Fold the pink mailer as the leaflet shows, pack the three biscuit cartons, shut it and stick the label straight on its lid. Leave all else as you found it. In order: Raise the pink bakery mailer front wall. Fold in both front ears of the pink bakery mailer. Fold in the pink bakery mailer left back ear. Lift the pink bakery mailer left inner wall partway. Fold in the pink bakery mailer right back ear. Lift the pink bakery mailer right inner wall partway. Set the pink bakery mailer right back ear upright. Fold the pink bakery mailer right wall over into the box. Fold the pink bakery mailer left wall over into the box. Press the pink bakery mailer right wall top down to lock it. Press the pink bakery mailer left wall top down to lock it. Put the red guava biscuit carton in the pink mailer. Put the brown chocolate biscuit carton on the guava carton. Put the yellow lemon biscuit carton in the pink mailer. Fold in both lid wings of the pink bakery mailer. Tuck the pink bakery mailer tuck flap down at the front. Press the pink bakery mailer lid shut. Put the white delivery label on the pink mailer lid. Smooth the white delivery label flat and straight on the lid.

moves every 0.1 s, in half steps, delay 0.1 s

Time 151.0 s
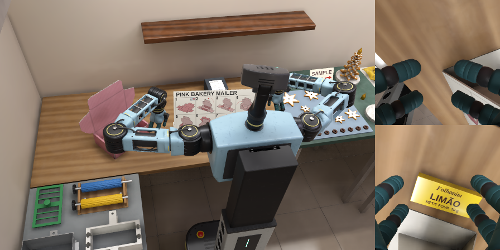C547 R621810571500600500556499417070t519457631i519543631m481543631r481457631e675735521 L473801526500600500536500593028t519522609i519478609m481478609r481522609e439739458

R479538465500378500500e499504502
R471548464499380502500e492508510
R466560464499390502500e485514518
R463566467499406502500
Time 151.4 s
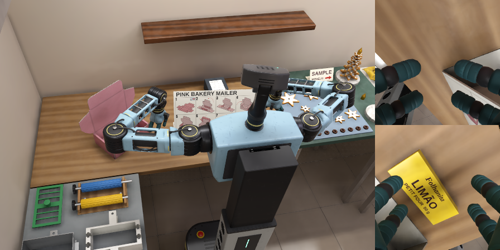C547 R617817565500600500598500478071t519456631i519543631m481544631r481456631e674737522 L473801526500600499536500593028t519522609i519478609m481478609r481522609e439739458

R468570476502436501500
R476566483502464501500
R487546489
R496524494
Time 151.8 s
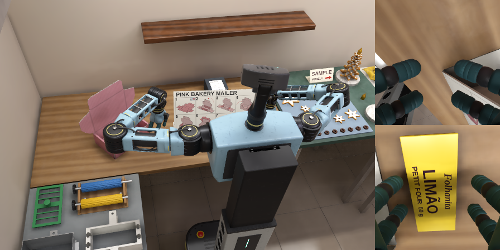C547 R613828562501600500599499513071t519456631i519543631m481544631r481456631e671740525 L473801526500600500536500593028t519522609i519478609m481478609r481522609e439739458

hold
hold
hold
hold
